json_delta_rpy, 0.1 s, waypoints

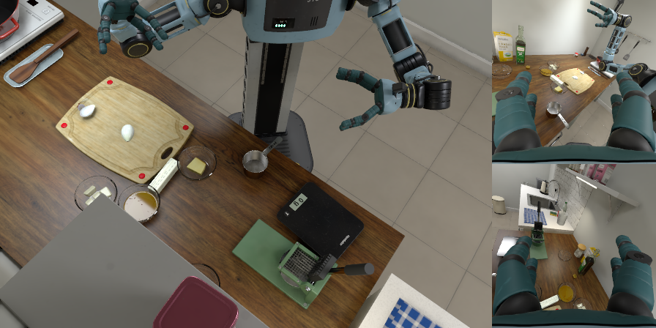R 383 -446 1371, 93 30 -20, 36 -86 36, 112, tips 19 -66 131, 19 66 131, -19 66 131, -19 -66 131. L 485 39 1235, -12 -98 -13, -93 7 36, 112, tips 19 66 131, 19 -66 131, -19 -66 131, -19 66 131. Camera 1108 -318 2084, -48 10 -87, 13 99 4

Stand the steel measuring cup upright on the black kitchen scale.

{"right": {"position": {"x": -0.3, "y": 0.0, "z": -20.1}}, "left": {"position": {"x": -0.5, "y": 0.2, "z": -19.9}}}
